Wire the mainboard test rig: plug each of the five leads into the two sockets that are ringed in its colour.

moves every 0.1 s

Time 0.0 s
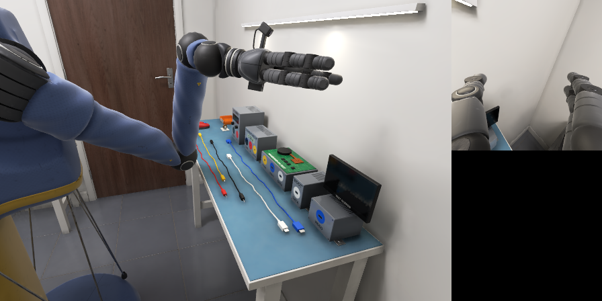C525 R548519370586507449450482415153t500408677i515590678m485590678e458607467

R498498500
hold
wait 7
Rt500501500i500499500m500499500
R498493501t500509500i500491500m500491500
R498488501t500512500i500488500m500488500
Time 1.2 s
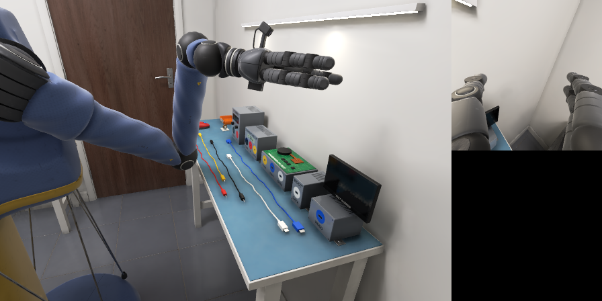C525 R548519370586507449450482415153t500411677i515587679m485587679e459606467

R498489500t500511499i500489499m500489499
Rt500508499i500490499m500490499
Rt500507500i500489500m500489500
Rt500506500i500488500m500488500
Rt500506500i500488500m500488500
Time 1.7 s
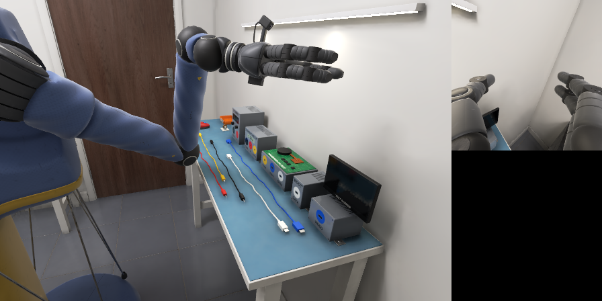C525 R548516370586507449450482415120t500426677i515568678m485568678e461603468

Rt500507500i500488500m500488500
R498497501t500508500i500488500m500488500
R497496501t500508500i500488500m500488500
Rt500509500i500488498m500488498
Rt500509500i500488493m500488493
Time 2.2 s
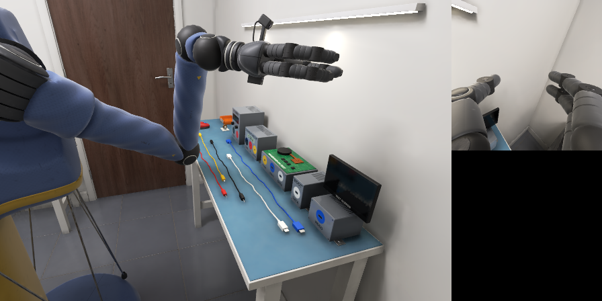C525 R547516370586507449450482415090t500437677i515550678m485550678e461602469

Rt500510500i500488488m500488488
Rt500510500i500487485m500487485
Rt500510499i500489489m500489489
Rt500512491i500490494m500490494
R498497501t500512486i500492498m500492498
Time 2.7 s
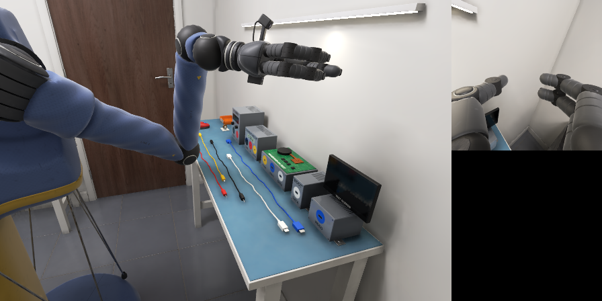C525 R547516370586507449450482415055t500454675i515531661m485531661e461602469

R498492501t500512484e500497497
R498484500t500510489e499490497
R498476500t500508495e500481497
R498471500t500506499e502475500
R498469500t500499503e504472501
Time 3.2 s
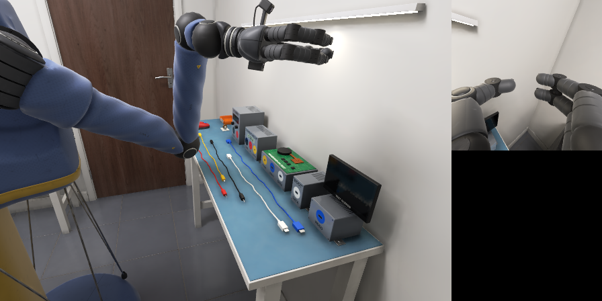C525 R547507370586507449450482415034t500470658i515526660m485526660e461593469

R498474500t500502500i500494497m500494497e501478499
R498476501t500503500i500500499m500500499e500480498
R498478501i500501500m500501500e499483497
R498477500t500502499e500482497
R498479500e498484496
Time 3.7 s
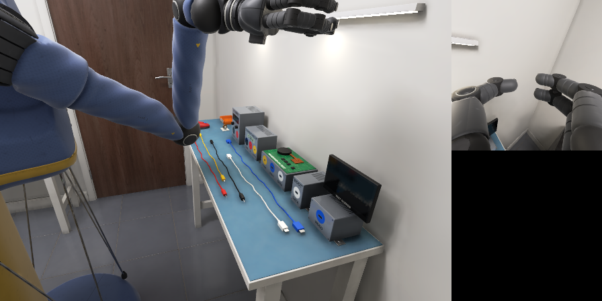C525 R547495370586507449450482415030t500472659i515525659m485525659e462581470

R498484500e495490494
R498491500
hold
hold
hold
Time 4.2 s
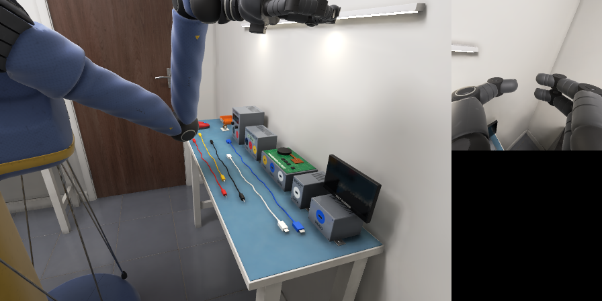C525 R547491370586507449450482415030t500473658i515525660m485525660e461577469

R498498501
hold
B503505499
B508514497
B514524495
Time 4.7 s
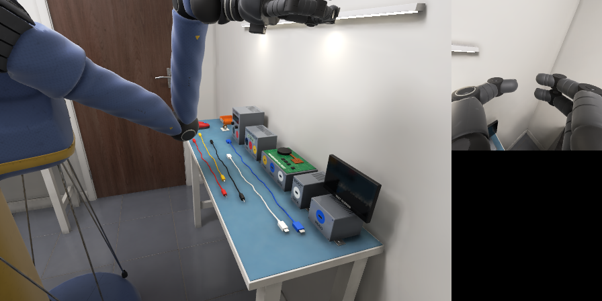C525 R547491371585507449450482415030t500473658i515525660m485525660e460578471

B519533494
B524541492
B528548490
B531553489
R498498499 B534557489
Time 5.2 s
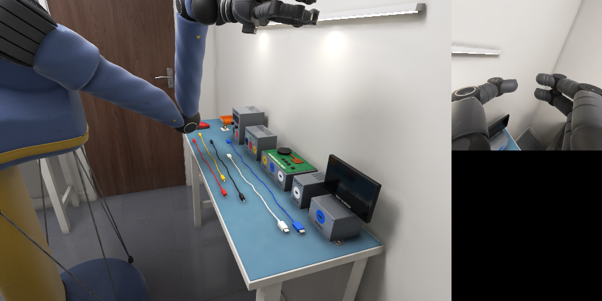C525 R544491392584507446448482417030t500473658i515525660m485525660e460578493

B535560488
B535560488
B534559489
B532554490
B529549490
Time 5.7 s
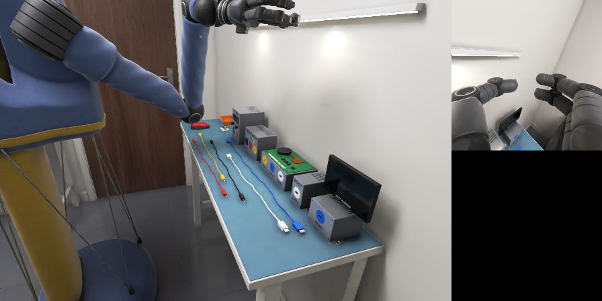C525 R541491419581507442444482419030t500473658i515525660m485525660e462577523

B525542492
B520535493
B514525495
B509515497
hold
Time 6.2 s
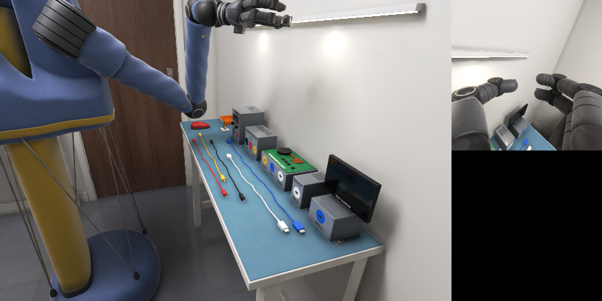C525 R540491433580506440442482420030t500473658i515525660m485525660e464577539

hold
hold
hold
hold
hold
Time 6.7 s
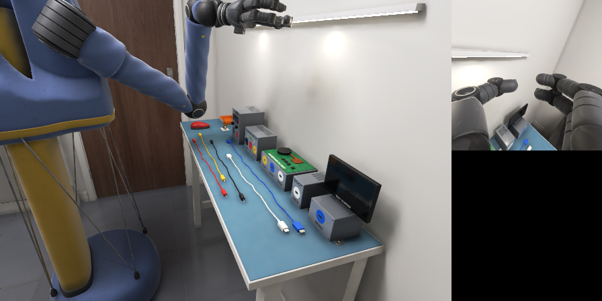C525 R540491433580507440442482420030t500473658i515525660m485525660e463577539

hold
hold
R498501499504505499500t500502500i500499500m500499500
R498504498508510498500
R497511495512515497500t500505498i500497499m500497499
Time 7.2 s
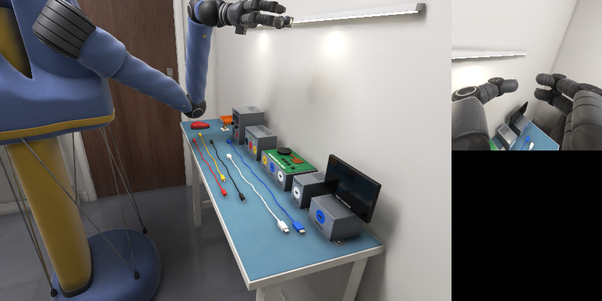C525 R540492432576509436437487424028t500474658i515525660m485525660e463577540

R497519489514519496500t500501500i500499500m500499500
R496528484516521495500t500504499i500497499m500497499
R496533480518523495500t500499500i500500501m500500501
R496537478519523495500t500499501
R496538476518523496500e511481507
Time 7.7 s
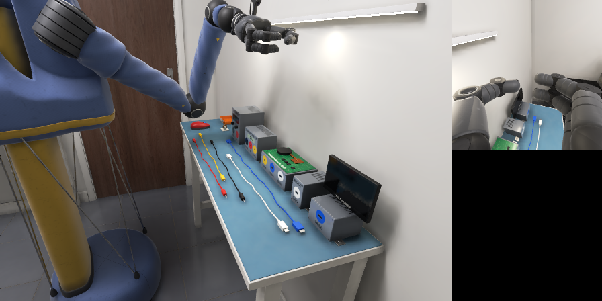C525 R538508423550526417413513452025t500476658i515523660m485523660e463577540

R495540476518523496500e512471513
R495540476519523496500e515461517
R495541475519523495500e520455514
R496541475518522495500e523449513
R496543475518522496500e530453501
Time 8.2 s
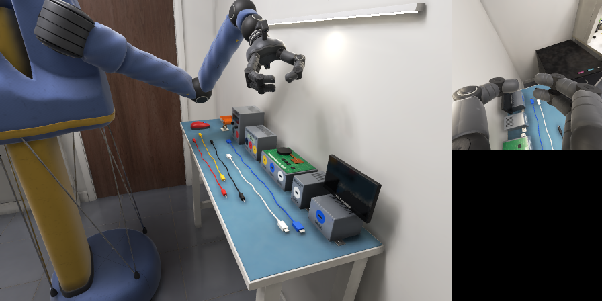C525 R536531409518550415405530498026t500475658i515523660m485523660e471558547

R496544475519522496500
R496543474519522495500
R496542474518521495500e540465472
R495540476517520496500e538454475
R495539477517520496500e538451472
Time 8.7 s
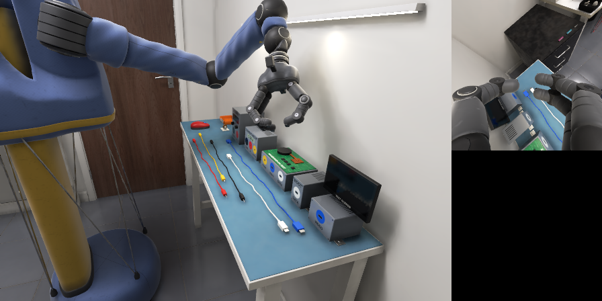C525 R534556396493574433416531544026t500475658i515523660m485523660e490538537

R495539478518520495500e539445467
R496540477518520495500e539442460
R496538478517520495500e538440453
R496537479517521495500e536438446
R496536481517521495500e533433440
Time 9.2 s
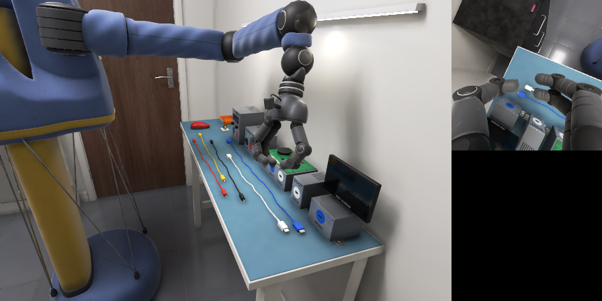C525 R532578385480591465442518579026t500475658i515523660m485523660e508509516

R496532483516519495500e527433437
R497526487514517495500e520437434
R497519492511514496500e513449443
R498511496508510497500e507461457
R499503499504505498500e503478476
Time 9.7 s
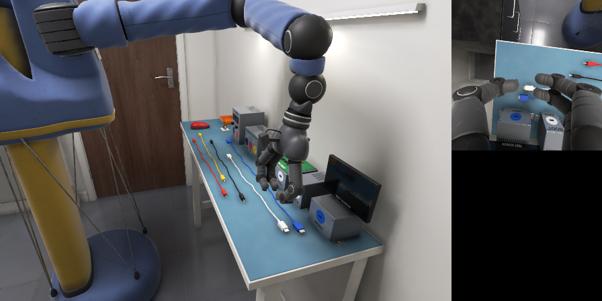C525 R531592379480598493468501595026t500475658i515523660m485523660e517478488

hold
hold
hold
R498499500
hold
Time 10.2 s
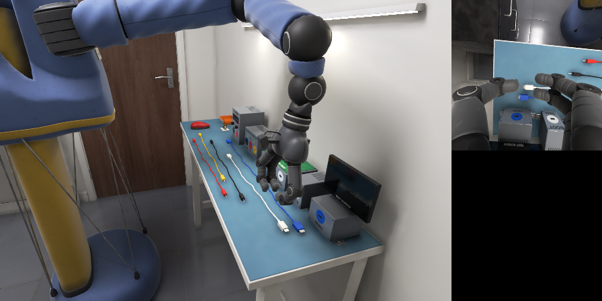C525 R531593379481598494469500595026t500475658i515523660m485523660e517476486

R498499500
R499499500
hold
hold
R498500500
R497508501e501498494
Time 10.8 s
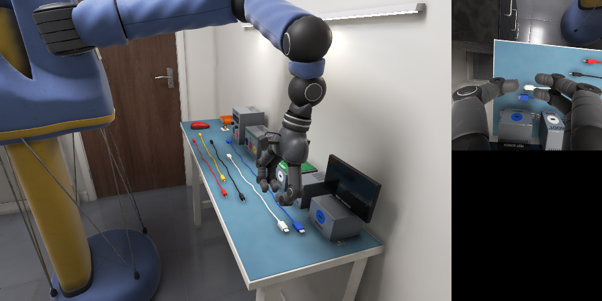C525 R531593379481598494469500595026t500475658i515523660m485523660e517477485

R496519502e502497488
R496528502e503506491
R496534501
R496530501
R497521501
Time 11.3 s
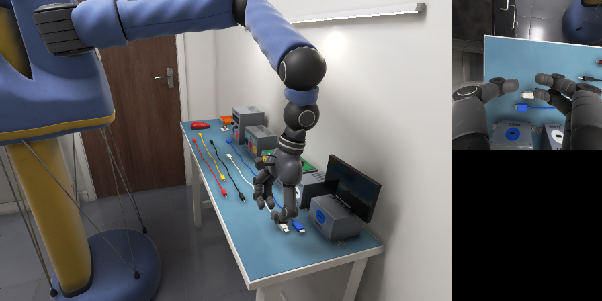C525 R530608380480598494469500595026t500475658i515523660m485523660e518481483

R498510501
hold
hold
hold
hold
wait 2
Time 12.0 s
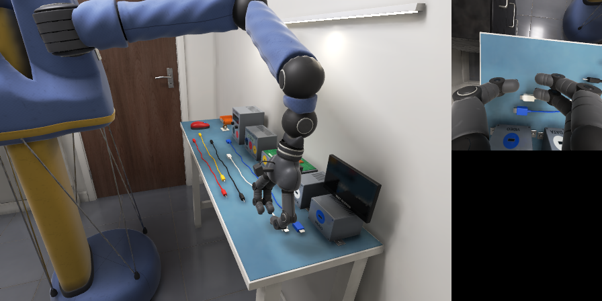C525 R529611380481598494469500595026t500475658i515523660m485523660e519483483

R499497501
hold
R499498500
hold
hold
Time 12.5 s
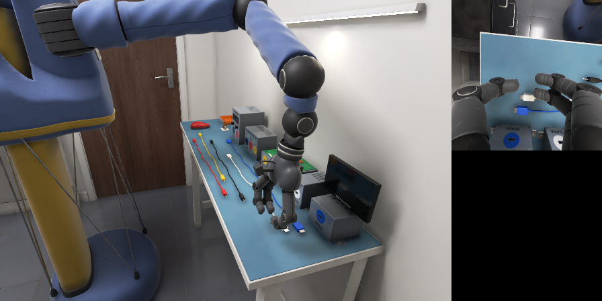C525 R530611380481598494469500595026t500475658i515523660m485523660e519483483

R505500502
R512501503
R519503503
R522505503
R524508504500500500500
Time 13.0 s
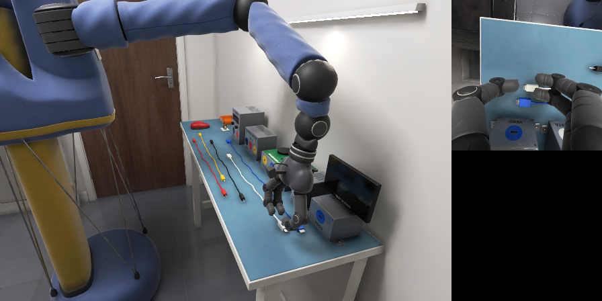C525 R538613381480598494469500595026t500475658i515523660m485523660e519483481

R522510504
R516513503
R509515502
R503513501
R500509501
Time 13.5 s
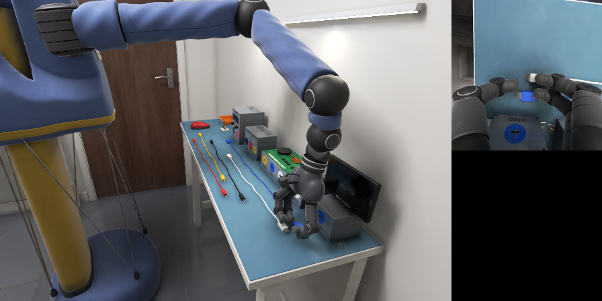C525 R545621382480598494469500595026t500475658i515523660m485523660e520488478

R497506500
R495505499
R494505498m500502502
R493505497m500503504
R493504497
